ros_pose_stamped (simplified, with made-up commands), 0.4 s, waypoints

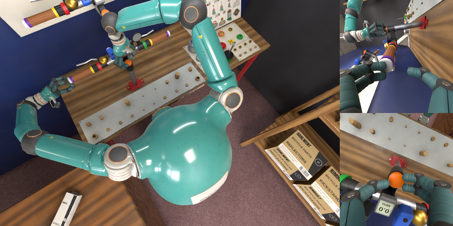R 486 3 213, -2 -5 -100, -42 90 -4, 24, tips 0 -22 131, 12 19 132, -12 18 131. L 573 290 160, 7 -100 3, 21 -2 -98, 39, tips 0 30 129, 12 -26 125, -12 -26 127. Base. Camera -67 133 932, 28 -21 -94, -54 -84 3
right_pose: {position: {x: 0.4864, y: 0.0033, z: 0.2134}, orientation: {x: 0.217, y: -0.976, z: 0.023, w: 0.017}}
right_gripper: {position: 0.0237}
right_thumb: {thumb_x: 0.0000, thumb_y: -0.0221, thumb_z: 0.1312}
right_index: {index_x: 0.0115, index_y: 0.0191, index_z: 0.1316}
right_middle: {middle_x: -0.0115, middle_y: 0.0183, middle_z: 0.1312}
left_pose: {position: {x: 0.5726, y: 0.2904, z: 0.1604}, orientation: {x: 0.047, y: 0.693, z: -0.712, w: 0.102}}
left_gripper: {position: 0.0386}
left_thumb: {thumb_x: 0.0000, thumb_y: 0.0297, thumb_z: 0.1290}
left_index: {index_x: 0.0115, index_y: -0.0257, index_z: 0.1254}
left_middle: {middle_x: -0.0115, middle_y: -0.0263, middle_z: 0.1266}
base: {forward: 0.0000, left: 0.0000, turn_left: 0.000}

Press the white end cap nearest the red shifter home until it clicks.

right_pose: {position: {x: 0.4865, y: 0.0034, z: 0.2162}, orientation: {x: 0.218, y: -0.976, z: 0.019, w: 0.016}}
right_gripper: {position: 0.0088}
right_thumb: {thumb_x: 0.0000, thumb_y: -0.0087, thumb_z: 0.1221}
right_index: {index_x: 0.0115, index_y: 0.0086, index_z: 0.1254}
right_middle: {middle_x: -0.0115, middle_y: 0.0099, middle_z: 0.1262}
left_pose: {position: {x: 0.5724, y: 0.2843, z: 0.1562}, orientation: {x: 0.049, y: 0.699, z: -0.707, w: 0.096}}
left_gripper: {position: 0.0430}
left_thumb: {thumb_x: 0.0000, thumb_y: 0.0296, thumb_z: 0.1291}
left_index: {index_x: 0.0115, index_y: -0.0316, index_z: 0.1349}
left_middle: {middle_x: -0.0115, middle_y: -0.0296, middle_z: 0.1332}
base: {forward: 0.0000, left: -0.0002, turn_left: -0.001}
